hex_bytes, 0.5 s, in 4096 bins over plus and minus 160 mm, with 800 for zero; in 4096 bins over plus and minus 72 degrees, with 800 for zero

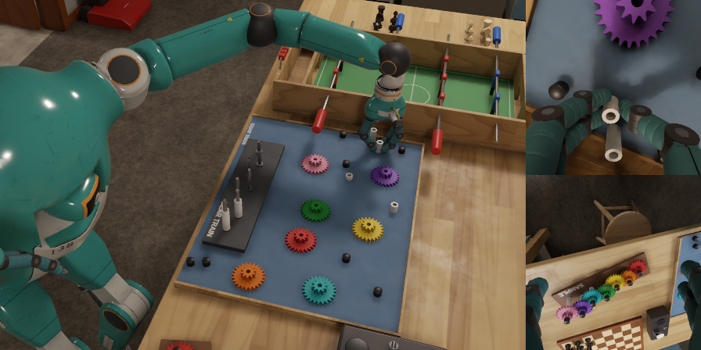R -332 701 455, 26 96 11, 36 -20 91, 126, tips 0 -75 146, 12 74 147, -12 74 147. L 274 920 1054, 1 100 0, -98 1 -17, 6, tips 0 13 146, 12 -10 147, -12 -11 147. Base. Camera 952, 0 70 72, 100 0 0

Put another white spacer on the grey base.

8008008008008008000008008008008008008008008008008017FC5AC800800800FFF8007E7804800810802800813804800800800
